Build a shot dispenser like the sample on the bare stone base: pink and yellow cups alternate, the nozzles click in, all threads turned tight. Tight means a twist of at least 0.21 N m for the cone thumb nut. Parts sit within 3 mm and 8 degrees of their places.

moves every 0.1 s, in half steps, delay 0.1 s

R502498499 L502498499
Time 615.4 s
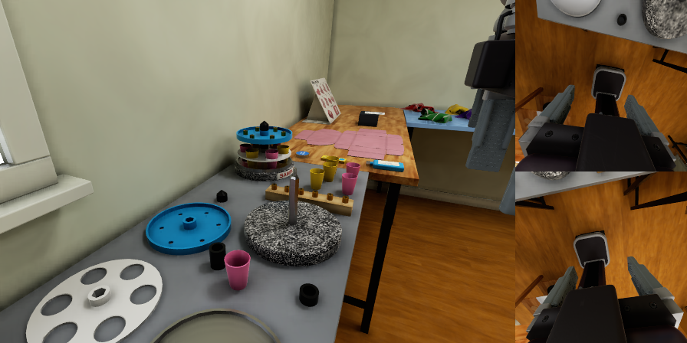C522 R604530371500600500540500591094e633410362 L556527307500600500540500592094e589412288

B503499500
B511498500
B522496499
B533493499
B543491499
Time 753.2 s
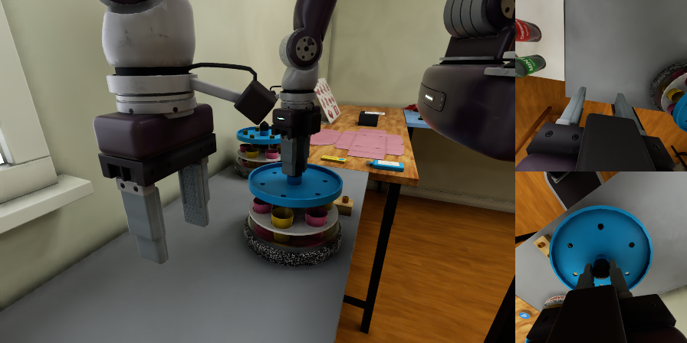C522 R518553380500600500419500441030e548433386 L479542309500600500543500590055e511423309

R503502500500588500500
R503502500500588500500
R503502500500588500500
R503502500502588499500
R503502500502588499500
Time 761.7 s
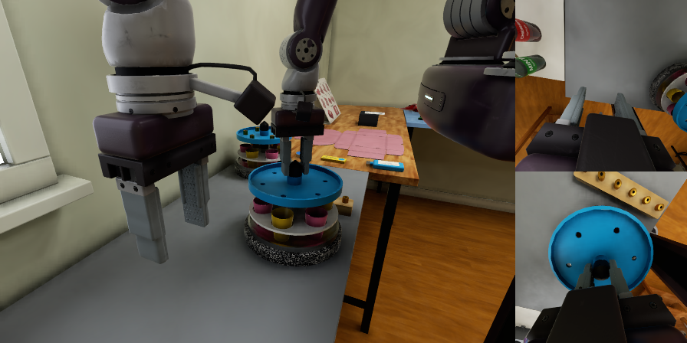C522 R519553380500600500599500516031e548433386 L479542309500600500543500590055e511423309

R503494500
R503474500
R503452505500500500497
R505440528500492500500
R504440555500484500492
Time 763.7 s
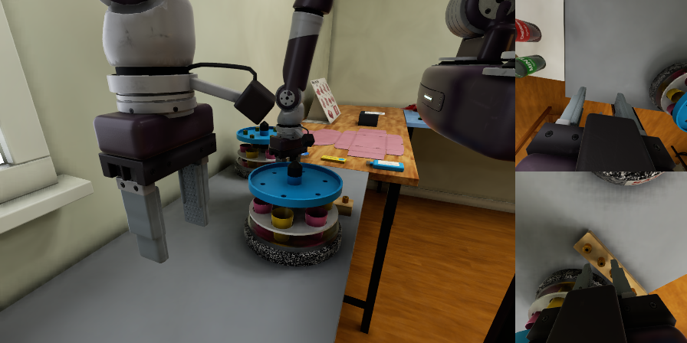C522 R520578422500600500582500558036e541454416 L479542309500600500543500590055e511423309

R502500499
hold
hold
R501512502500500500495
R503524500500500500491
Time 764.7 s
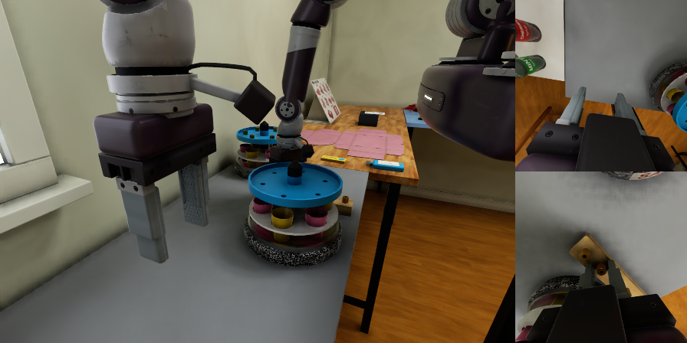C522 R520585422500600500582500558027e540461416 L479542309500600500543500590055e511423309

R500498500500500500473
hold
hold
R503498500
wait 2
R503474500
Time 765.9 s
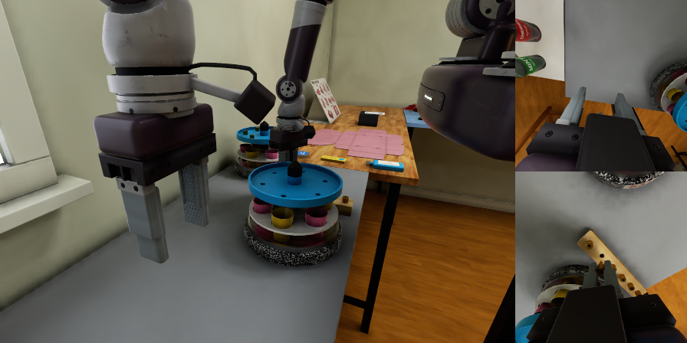C522 R519567421499600500581500558014e545442413 L479542309500600500543500590055e511423309

R493402476499492498500
R486414459499488498500
R475440437499482498500
R470468418499478498500
R466492412500476500500
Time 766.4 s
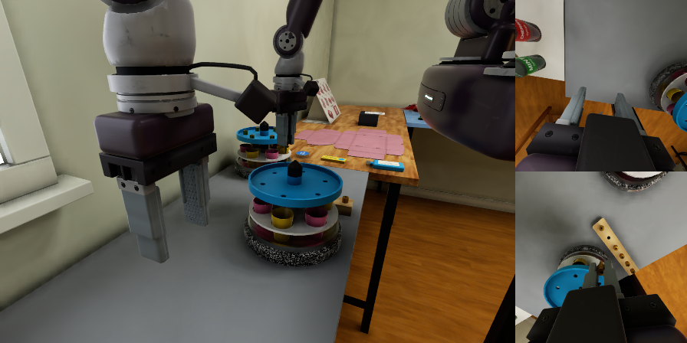C522 R515546410500600500574500567014e550429403 L479541309500600500543500590055e511423309

R467510418500478500500
R480524443498484501500
R492532471
R499524491498496501500
hold
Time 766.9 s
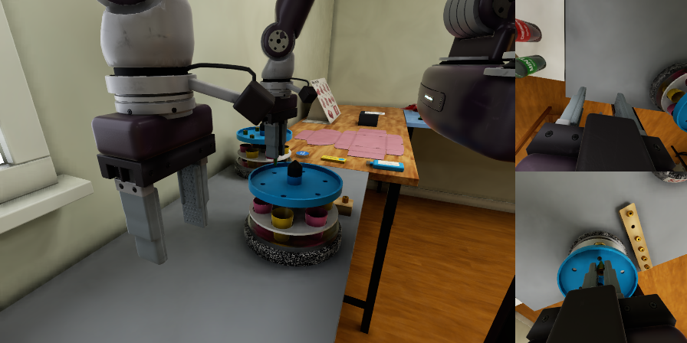C522 R509551394500600500564500577014e546434395 L479542309500600500543500590055e511423309

hold
hold
R503512498
R502524496
R500528497
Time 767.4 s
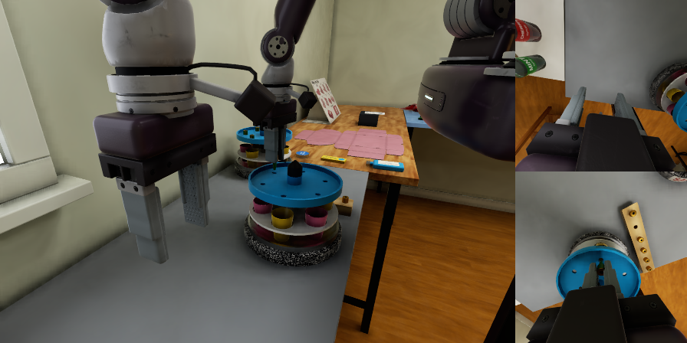C522 R509553394500600500564500577014e544436394 L479542309500600500543500590055e511423309

R502526499
R503522500
R503518500
R502516499
R503516498
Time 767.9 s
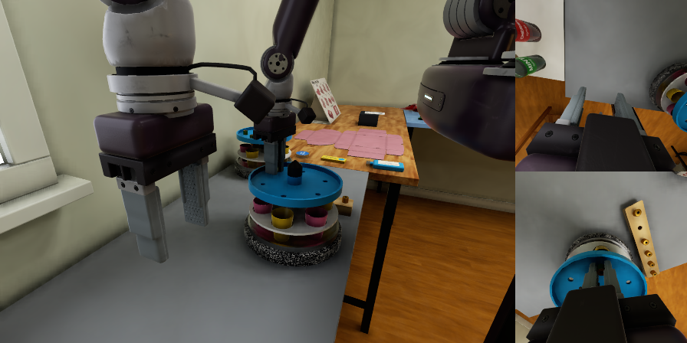C522 R509559394500600500564500577014e542440395 L479541309500600500543500590055e511423309

R503518498
hold
hold
R503510498
R503504498
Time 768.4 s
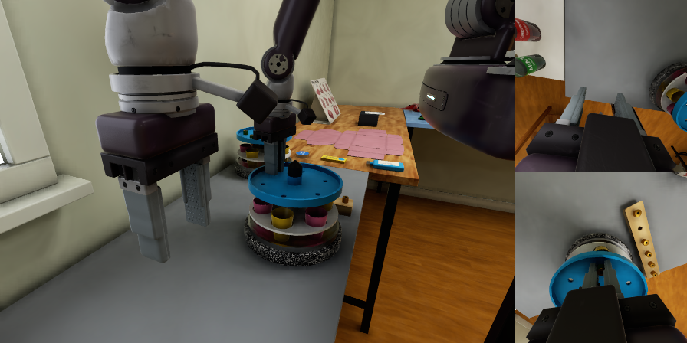C522 R509559394499600501564500577014e542440394 L479542309500600500543500590055e511423309

R503498498
R503496498
hold
hold
R503498500500500500500
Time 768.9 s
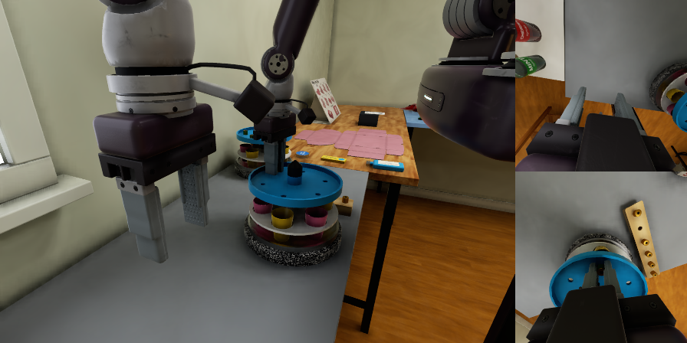C522 R509559394499600500564500577014e543440394 L479542309500600500543500590055e511423309

hold
hold
hold
R503498500500500500510
hold
R504496499
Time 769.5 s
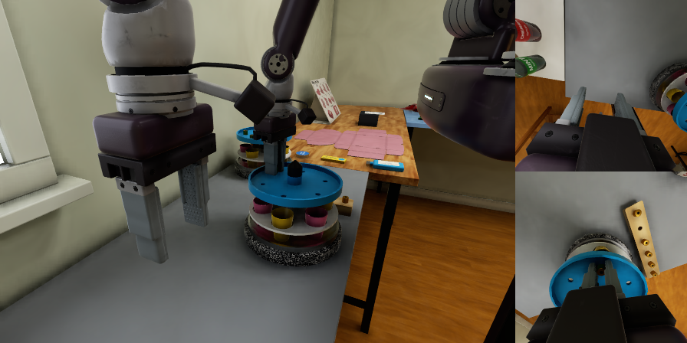C522 R509559394499600500564500577024e542440394 L479542309500600500543500590055e511423309

R504478499
R504458502499500498504
R522452521492500491500
R546456546486502483503
R563470566482502478500
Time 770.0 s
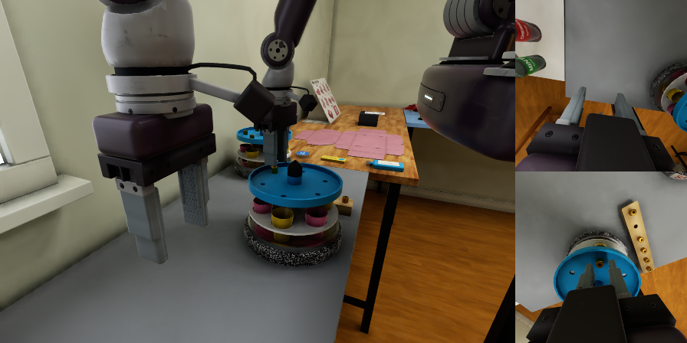C522 R512550397504600497564500577031e547433399 L479542308500600500543500590055e511423309

R569484574478500476500
R568508570478500476500
R562532561482500478503
R546562546489500484500
R527584525493500490500
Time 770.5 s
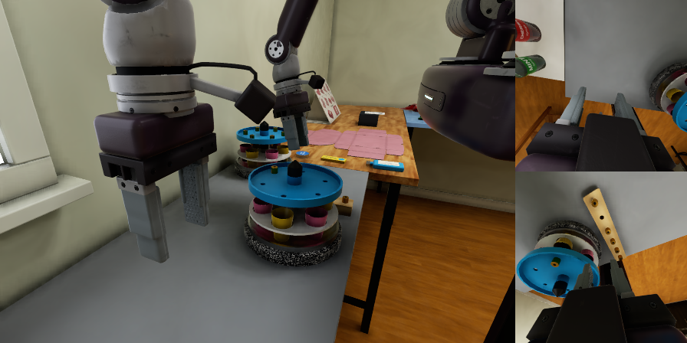C522 R528552415523595479564501577034e546439417 L479541309500600500543500590055e511423309

R513594508
R507592503
R503576500
R503554500
R503530500
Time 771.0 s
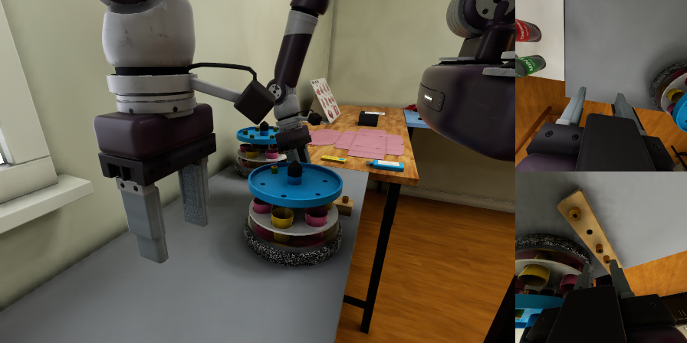C522 R530575417527594477564500577034e540458421 L479542309500600500543500590055e511423309

R503512500
hold
hold
hold
hold
R503510500500500500496
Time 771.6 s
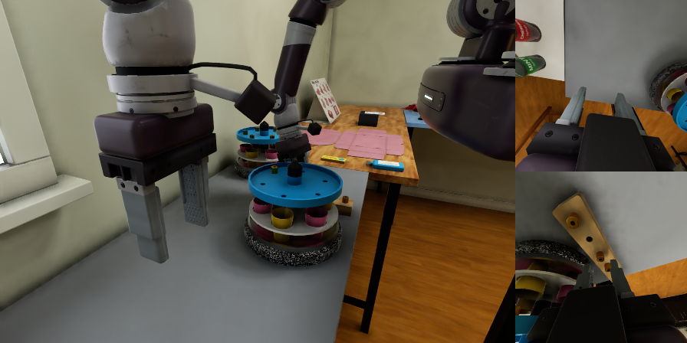C522 R530578417526594478564500577034e540459421 L479542309500600500543500590055e511423309

R503522500500500500493
R503528500
R500524500
R502514499
hold
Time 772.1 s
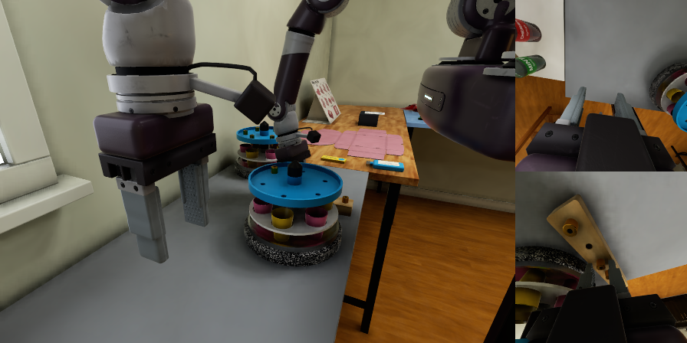C522 R530583417526594478564500577027e539465421 L479542309500600500543500590055e511423309

R503500500
R503498500500500500473
hold
hold
hold
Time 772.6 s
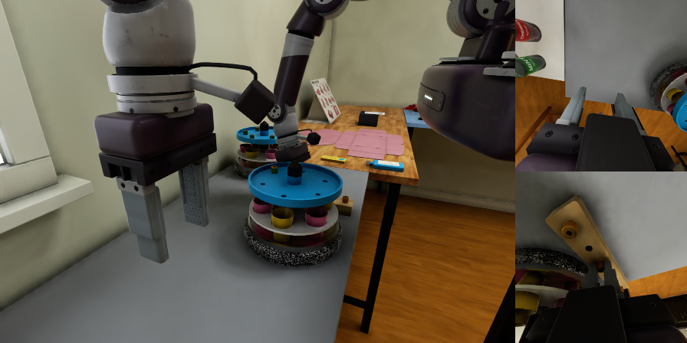C522 R530584417526594478564500577014e539465421 L479542309500600500543500590055e511423309

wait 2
R501472502
R501444502
R502416496500498500500
R503400493
R501390492500496500500
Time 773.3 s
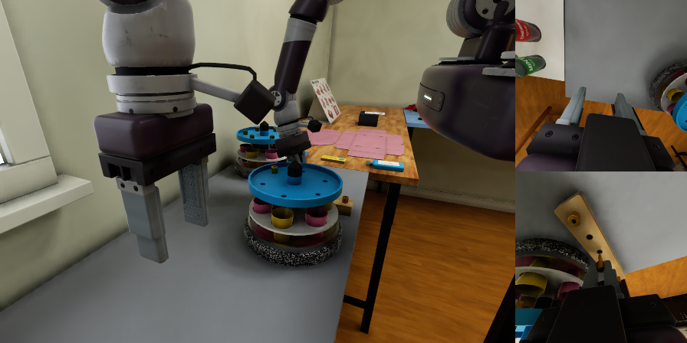C522 R530570416526594478564500577014e542450419 L479542309500600500543500590055e511423309

R500390486499494498500
R499400467499488498500
R494416446499482498500
R490452422499474498500
R490490412499470498500
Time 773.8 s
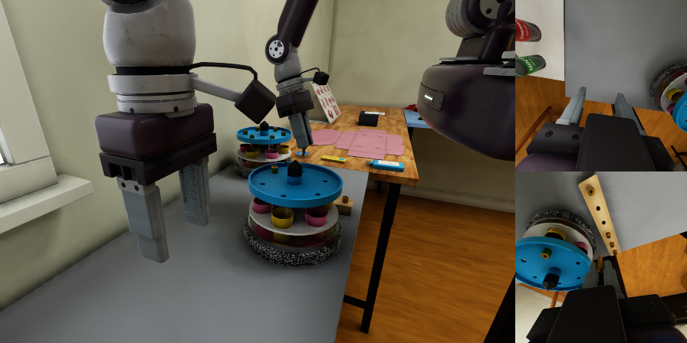C522 R529545407528594482555500584014e548432408 L479541309500600500543500590055e511423309

R492520432499476498500
R496534463497488500500
R501528487498496501500
hold
R503500500
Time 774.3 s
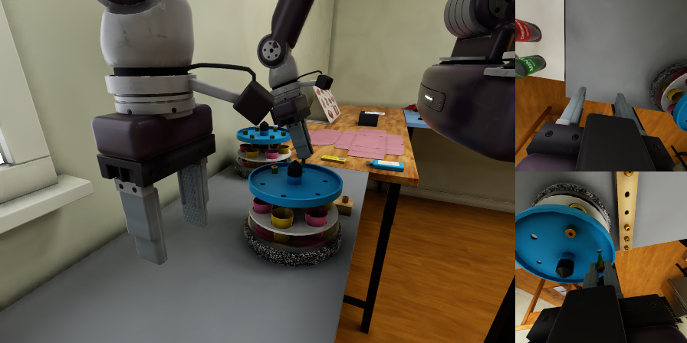C522 R527550395531594486542500591014e544436401 L478542309500600500543500590055e511423309

hold
hold
hold
R503512500
R503524500
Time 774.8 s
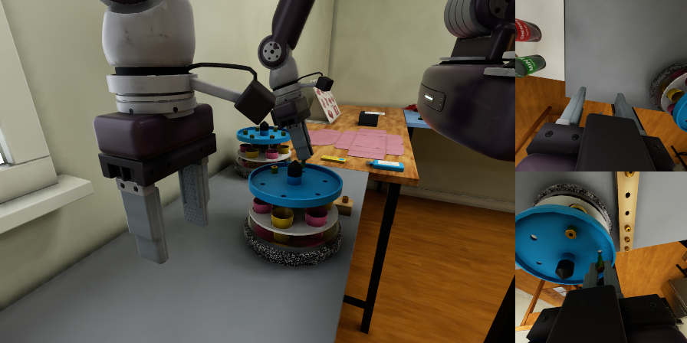C522 R527550395531594486542500591014e544437401 L479542309500600500543500590055e511423309

R503528500
R503526500
R503520500
R503516500
R502514499
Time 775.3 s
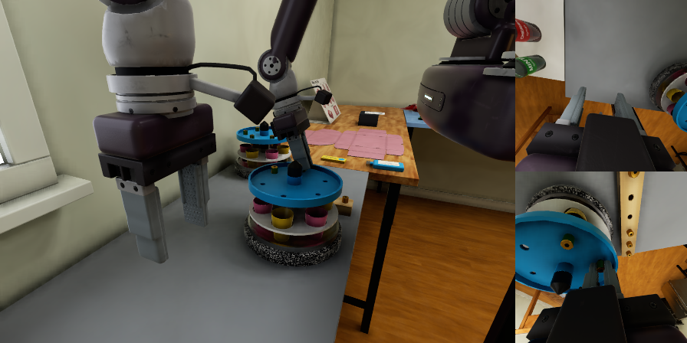C522 R527557395531594486542500591014e541442401 L479542309500600500543500590055e511423309

R503518500
hold
hold
hold
hold
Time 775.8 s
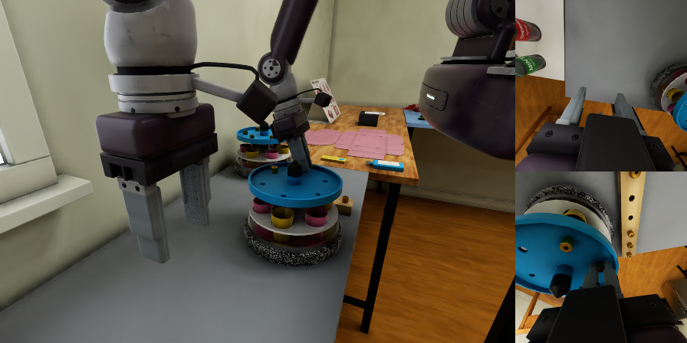C522 R527558395531594486542500591014e541443401 L479542309500600500543500590055e510423309

R502510499
R502504499
R502500499
R502498499
R502496499
hold
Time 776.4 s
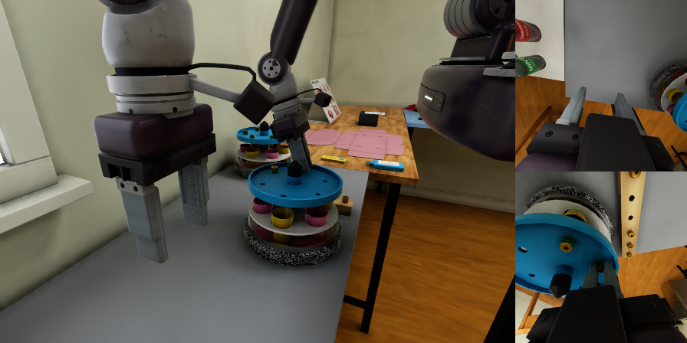C522 R527558395531594486542500591014e541442401 L479542309500600500543500590055e511423309

hold
R503498500
hold
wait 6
R503498500500500500510
hold
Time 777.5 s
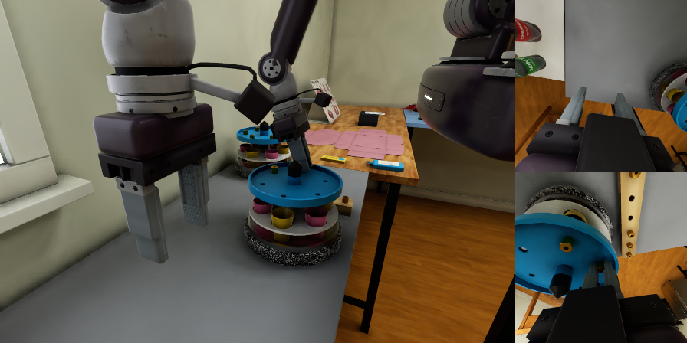C522 R527558395531594486542500591014e541442401 L479542309500600500543500590055e511423309

hold
hold
R503494500
R504472502
R513454508502500506505
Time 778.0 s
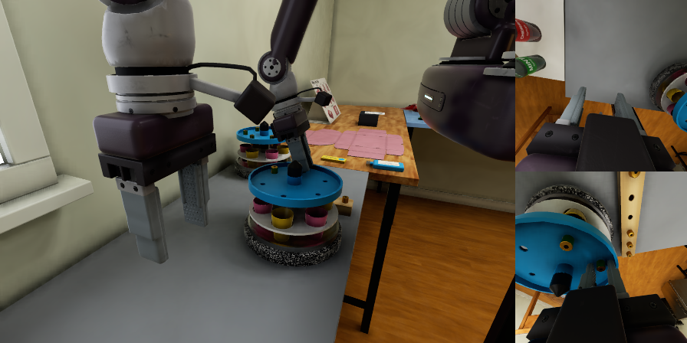C522 R527555395531594486542500591024e542440401 L479542309500600500543500590055e511423309

R540464526507500517500
R565486545514500527507
R577502554516500533500
R575516552514500531500
R559550539512500524500
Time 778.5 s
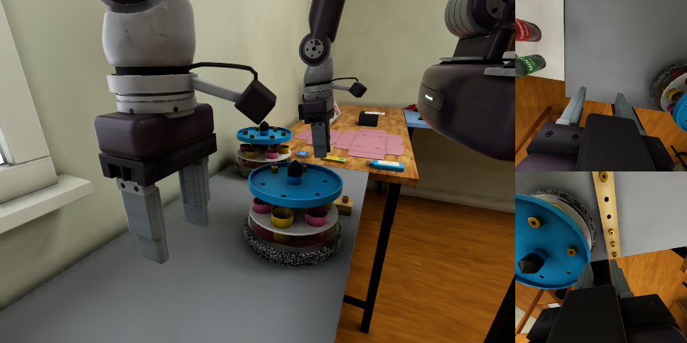C522 R542552406507600496542501591033e556428405 L479541309500600500543500590055e511423309

R538580527509500516500
R520596515506500508500e501590509 Le498500501
R511596505
R507576500
R504552499
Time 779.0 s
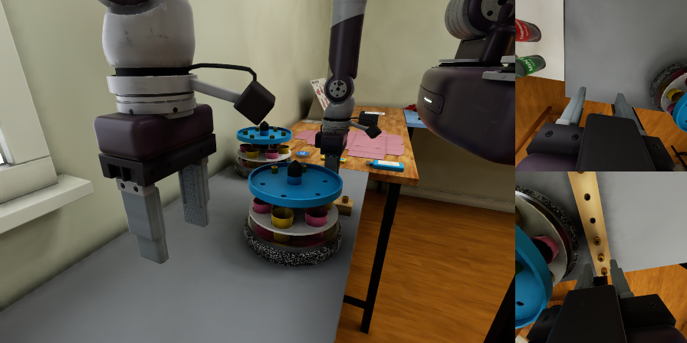C522 R547575410500600500542500591033e556449408 L479542309500600500543500590055e511423309

R502526499
R502508499
hold
hold
R501502502500500500497
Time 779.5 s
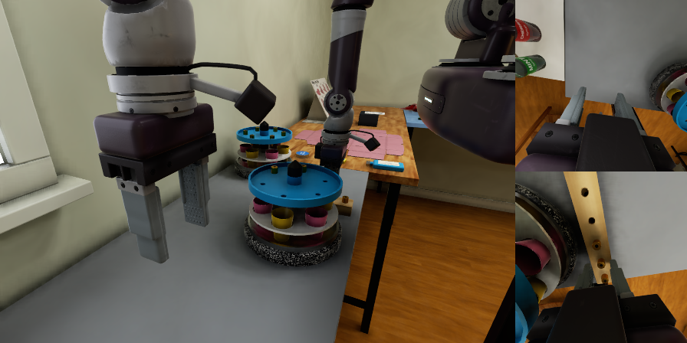C522 R547579410500600500542500591033e556452408 L479542309500600500543500590055e511423309

R503512500
R502520499500500500497
R502524499
R500524500
R503514500
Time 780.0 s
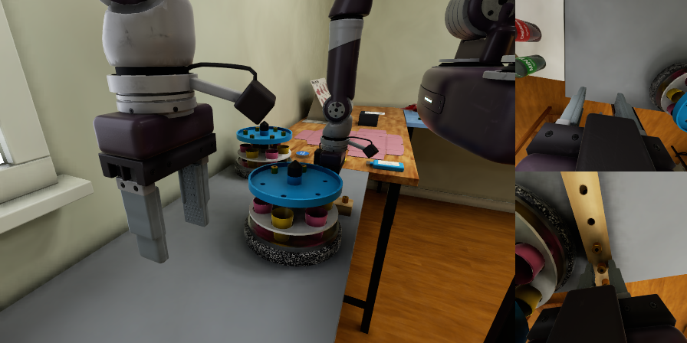C522 R547584410501600500542500591027e555458408 L479542309500600500543500590055e511423309

hold
hold
R503498500501500502473
hold
hold
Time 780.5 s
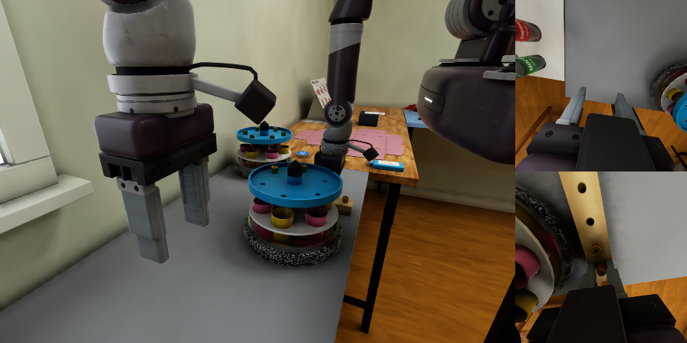C522 R547585410500600500542500591014e555458408 L479542309500600500543500590055e511423309

R500500500
hold
hold
R503476500
R503448500
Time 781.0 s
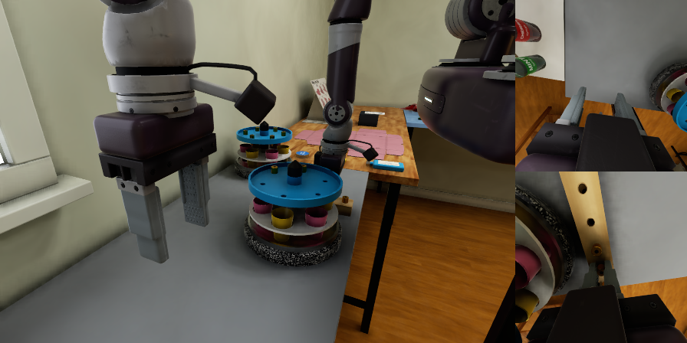C522 R547583410500600500542500591014e555456408 L479542309500600500543500590055e511423309

R500424497
R500408493499498498500
R499400491499496498500e500402493 Le500500500
R496400488499496498500e494402492 Le502500499
R492410479499494498500
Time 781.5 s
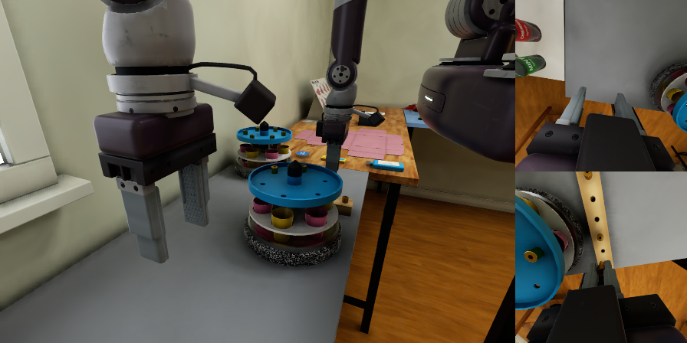C522 R546559408499600500540500592014e556432406 L479541309500600500543500590055e511423309

R487420468500492500500
R479438449500486500500
R472462425499480498500
R466484412499476498500
R464502410500476500500
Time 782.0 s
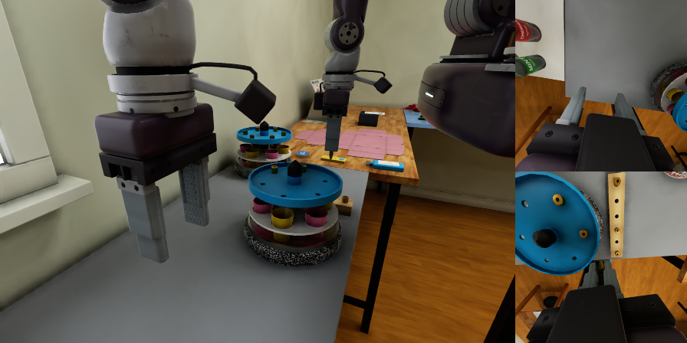C522 R540545392500600500526500597014e557421393 L479541309500600500543500590055e511423309

R472518432498482501500
R487532460498488501500
R496528483
hold
R503502500
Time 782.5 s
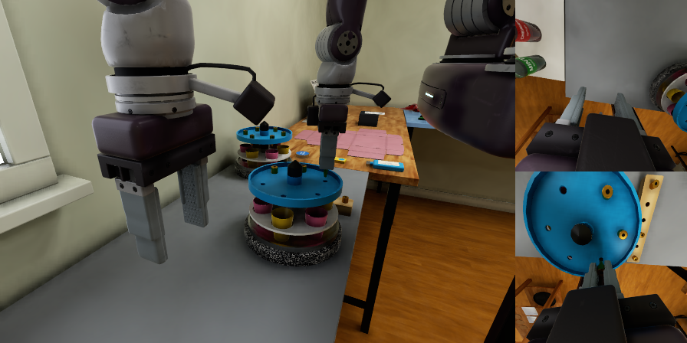C522 R535551382500600500517500599014e553426385 L478542309500600500543500590055e511423309

hold
hold
hold
R503500500
R506512501
R506522501
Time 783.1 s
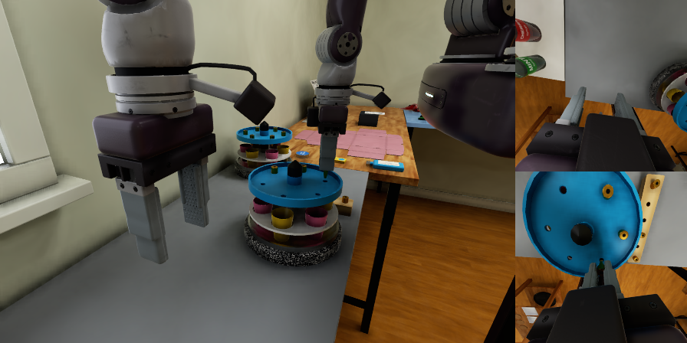C522 R536552382500600500517500599014e552427385 L479542309500600500543500590055e511423309

R504526499
R503524500
R503520500
R504518499
R503516500
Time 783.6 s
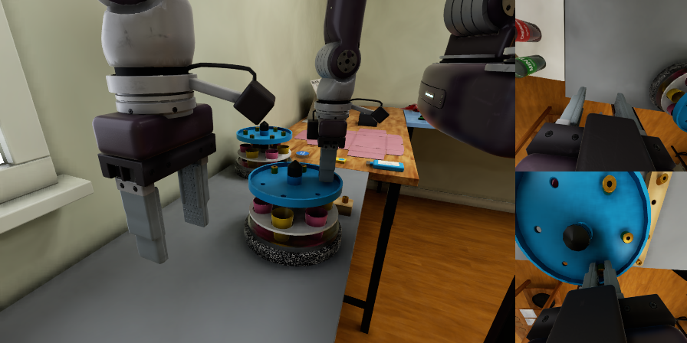C522 R536559382500600500517500599014e549433384 L479542309500600500543500590055e511423309

R504514499
R504516499
hold
hold
R504508499
R504504499
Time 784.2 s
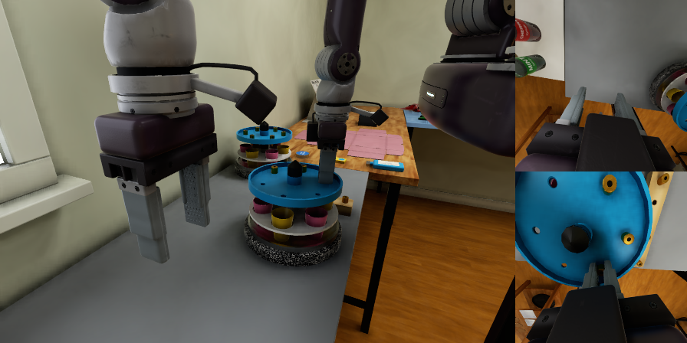C522 R535559382499600500517500599014e549433384 L479542309500600500543500590055e511423309

R504500499
R504496499
hold
hold
R503498500
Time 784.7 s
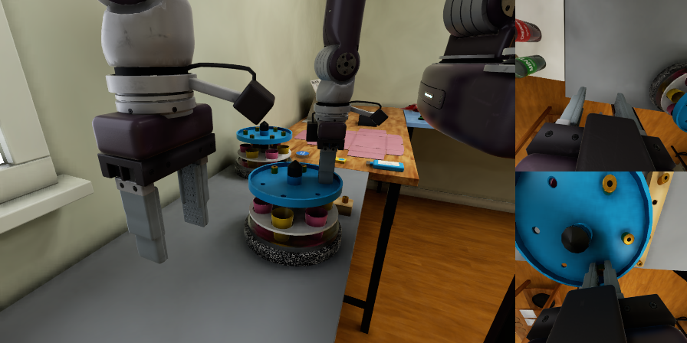C522 R535559382500600500517500599014e549433384 L478542309500600500543500590055e511423309

hold
hold
hold
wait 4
R503498500500500500510
hold
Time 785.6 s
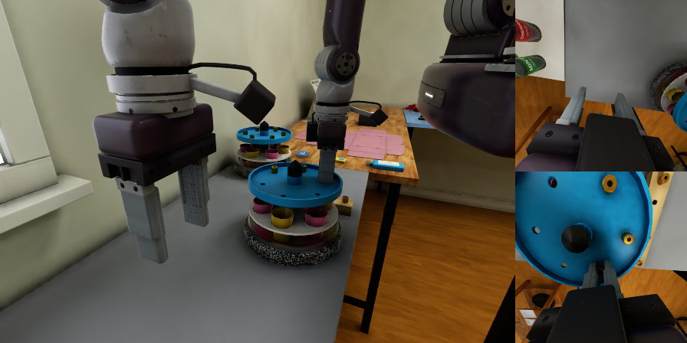C522 R535559382500600500517500599016e549433384 L479542309500600500543500590055e511423309

hold
hold
R501494502
R504472502
R503452508500502500500
R494446536500510500503
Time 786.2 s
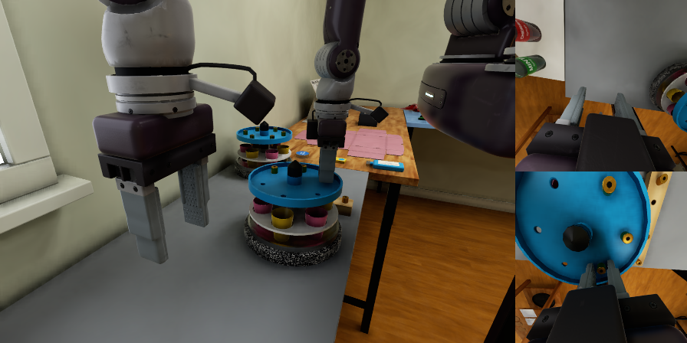C522 R535555382500600500517500599024e552428385 L478542309500600500543500590055e511423309

R487450565500520500505
R496460581500528500500
R513474581500532500503
R534494569500534500500
R549514556502534499500
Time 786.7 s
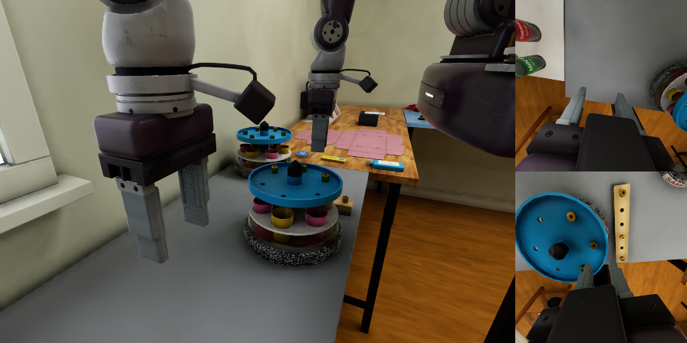C522 R535545400499600499539501592032e557421400 L478542309500600500543500590055e511423309

R556544539502530499500
R558572520502524499500
R555588508500518500500e468578520 Le498500501
R548590498501514502500
R545586495501512502500
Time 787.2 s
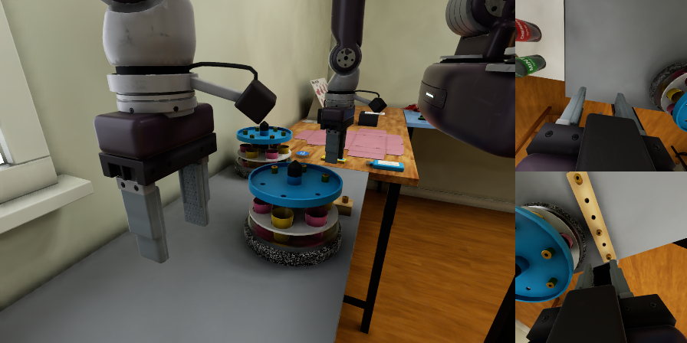C522 R549561407500600499559500581032e551437407 L479542309500600500543500590055e511423309

R540578494500510500500
R528562495500506500500
R516544499
R507522500501502502500
R503506500
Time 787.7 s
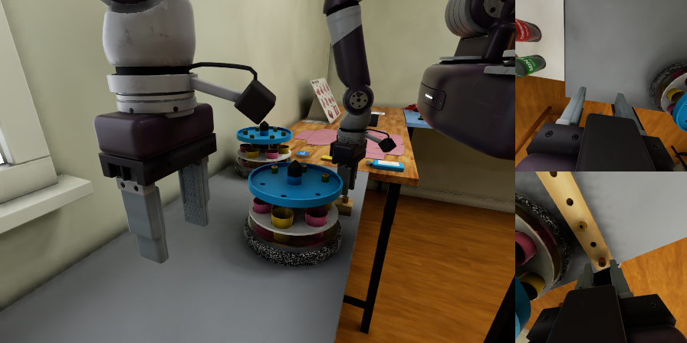C522 R556579406500600500564500577032e546453408 L479542309500600500543500590055e511423309

hold
hold
R503512500500500500497
R503524500
R504528502
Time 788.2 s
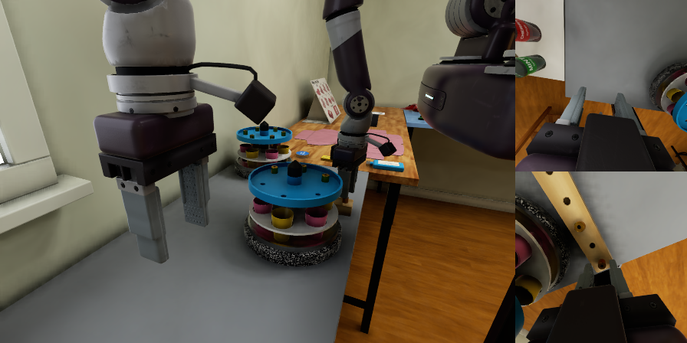C522 R556581406500600500564500577029e545456408 L479542309500600500543500590055e511423309

R506524501
R504514499
hold
R503502500500500500497
R501502502500500500471
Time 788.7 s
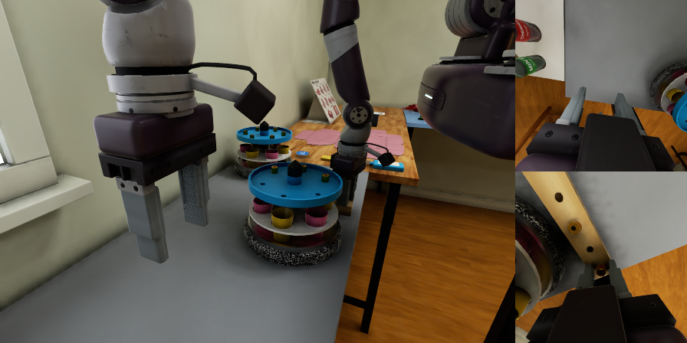C522 R556585406500600500564500577029e544459409 L479542309500600500543500590055e511423309

hold
hold
hold
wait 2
R500474500
R498446497
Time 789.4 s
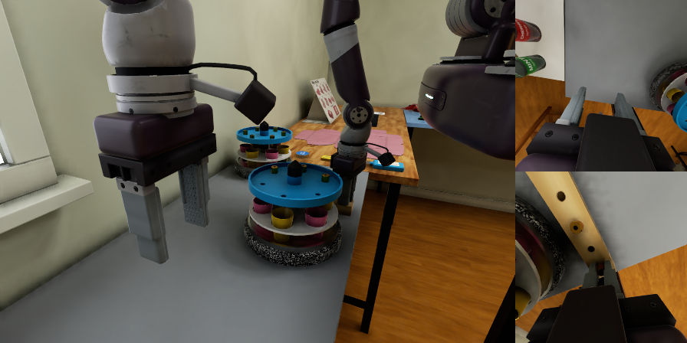C522 R557585406500600500564500577014e545457408 L479542309500600500543500590055e511423309

R491422484
R482406471
R478398464
R477398463
R473400461
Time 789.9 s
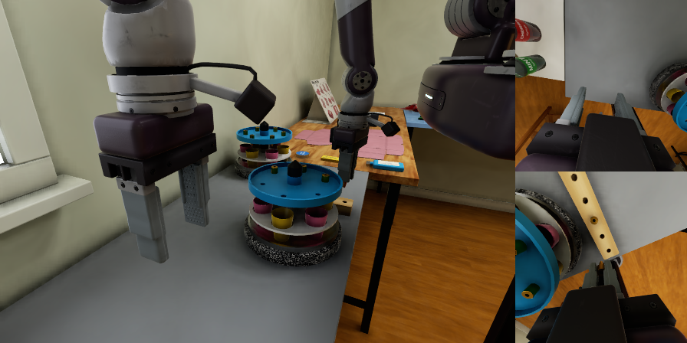C522 R552561399499600501564500577014e553432398 L479542309500600500543500590055e511423309

R469404458
R465412449
R458426439
R450462425
R443502418
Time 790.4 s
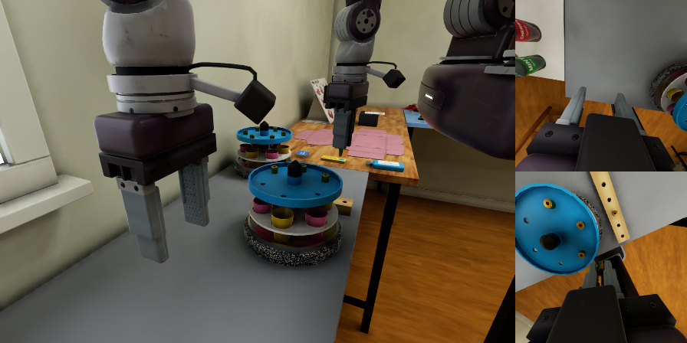C522 R542539385499600501564500577014e564416387 L479541309500600500543500590055e511423309

R442534421
R450548428
R465548446
R480540468
R494522487
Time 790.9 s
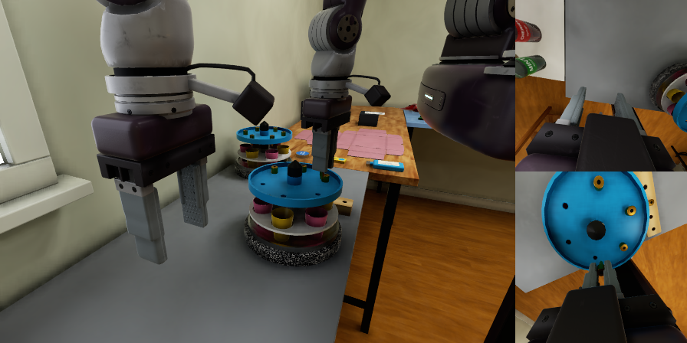C522 R529549367501600501564499577014e553428376 L478542309500600500543500590055e511423309

R500508497
hold
hold
hold
R505510497
